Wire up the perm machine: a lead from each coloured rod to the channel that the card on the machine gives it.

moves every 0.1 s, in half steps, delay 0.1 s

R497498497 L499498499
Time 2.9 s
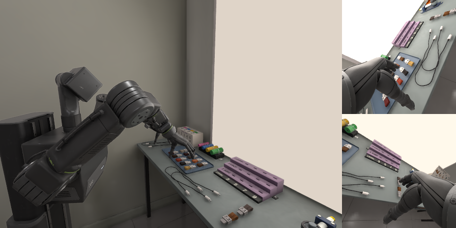C511 R513582431500600500600500504081t513490603i518589604m503590605r489590602l476588586e477513358 L488597515500600500400500496081t513510603i518411604m503411605r489410602l476412586e394532526

R497496497 L499496499
R499488499e501492501 L499488499e501492501
R499478499e501480501 L497478497e501480501
R499466499e501466501 L497464497e501466501
R497456497e501456501 L497454497e501456501
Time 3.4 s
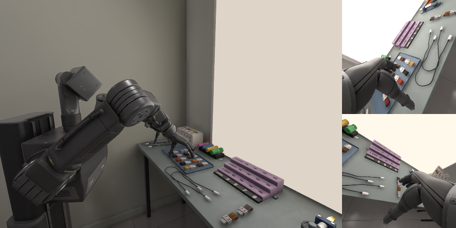C511 R514580431500600500600500504081t513490603i518589604m503590605r489590602l476588586e477512358 L488596515500600500400500496081t513510603i518411604m503411605r489410602l476412586e394531526

R497444497e499448501 L499442499e500448500
R497434497e497444500 L499432499e499446499
R499436499e497446500 L499436499e499446499
R499442499e500450500 L497442497e500450500
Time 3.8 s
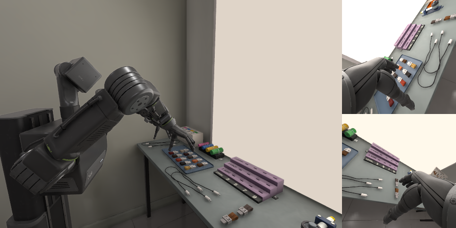C511 R513571431500600500600500504081t513490603i518589604m503590605r489590602l476588586e476503358 L488587515500600500400500496081t513510603i518411604m503411605r489410602l476412586e394522526

R499446499e501450501 L497446497e501450501
R497446497e501448501 L499446499e501450501
R497448497e501448501 L499448499e501448501
R497446497e501448501 L497446497e501448501
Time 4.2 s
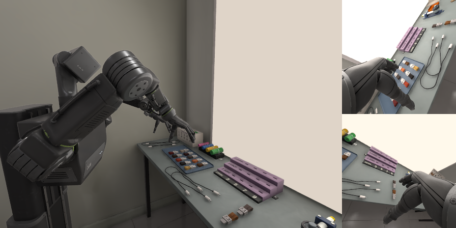C511 R514562431500600500600500504081t513490603i518589604m503590605r489590602l476588586e476494358 L488577515500600500400500496081t513510603i518411604m503411605r489410602l476412586e393513526

R497444497e501448501 L497444497e501448501
R499446499e501448501 L497446497e501448501
R497446497e500448503 L499446499e501448501
R499448499e500450503 L499448499e501448501
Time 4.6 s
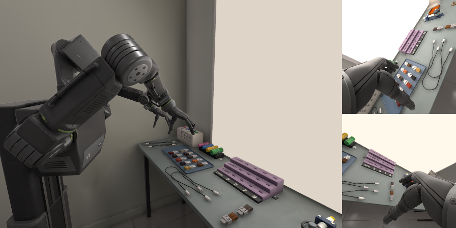C511 R513552431500600500600500504081t513490603i518589604m503590605r489590602l476588586e476485358 L488568515500600500400500496081t513510603i518411604m503411605r489410602l476412586e393504526

R497446497e500450503 L499446499e501450501
R497448497e501450501 L497448497e501450501
R497448497e501448501 L497448497e501450501
R497446497e501448501 L497444497e501448501
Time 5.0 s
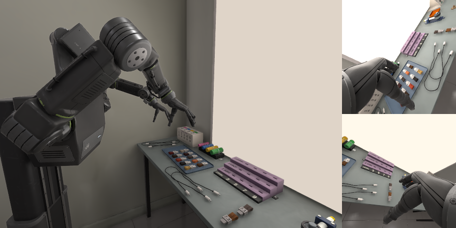C511 R513544431500600500600500504081t513490603i518589604m503590605r489590602l476588586e476476358 L488559515500600500400500496081t513510603i518411604m503411605r489410602l476412586e393495526

R499448499e500448503 L497446497e501448501
R499446499e501448501 L497446497e501448501
R497446497e501448501 L497446497e501448501
R497444497e501448501 L499444499e501448501
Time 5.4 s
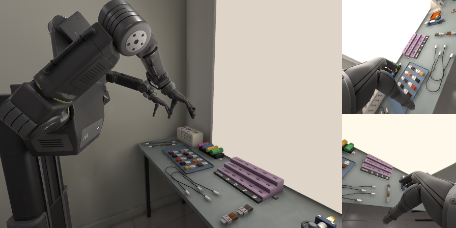C511 R513535431500600500600500504081t513490603i518589604m503590605r489590602l476588586e476467358 L488551515500600500400500496081t513510603i518411604m503411605r489410602l476412586e393486526

R497446497e501448501 L499444499e503448500
R497452497e501450504 L497450497e504450501
R497460497e503454506 L497460497e506452503
R497474497e504466504 L497472497e506466503
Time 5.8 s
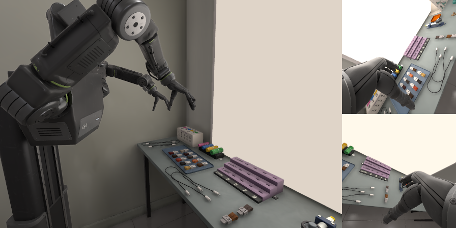C511 R513526431500600500600500504081t513490603i518589604m503590605r489590602l476588586e476458358 L488541515500600500400500496081t513510603i518411604m503411605r489410602l476412586e393477526

hold
R497494497
hold
hold
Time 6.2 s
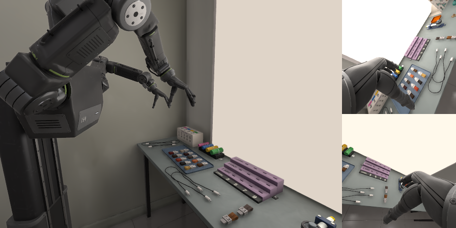C511 R513523431500600500600500504081t513490603i518589604m503590605r489590602l476588586e477454358 L488538515500600500400500496081t513510603i518411604m503411605r489410602l476412586e394473526

L499498496
L503508486499502501500
L509528469497506506500
L515554446493510510500e551530523
L518582421488512514500e572552531
